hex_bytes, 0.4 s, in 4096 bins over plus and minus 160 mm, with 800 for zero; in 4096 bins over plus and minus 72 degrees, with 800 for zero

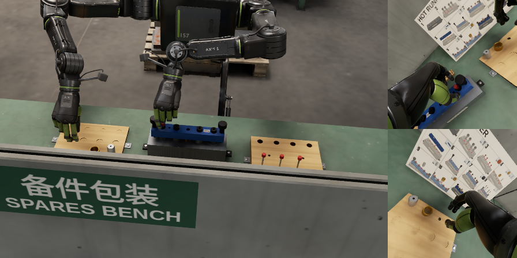R -340 971 1013, 0 100 0, -7 0 -100, 25, tips 15 27 125, 24 67 125, 6 67 125, -10 40 66, -22 39 59. L -64 936 1050, 0 100 0, 25 0 97, 21, tips 15 -21 125, 15 -72 125, 6 -43 74, -9 -40 65, -21 -39 59. Base. Camera 1869, 3 68 73, 100 -4 0

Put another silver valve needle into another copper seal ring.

7FC7FD800800800800BC08008008008008008008008008008008008008008008006118016337FF7FE7E3C78800800800800800800800800800800800800800800800800800800
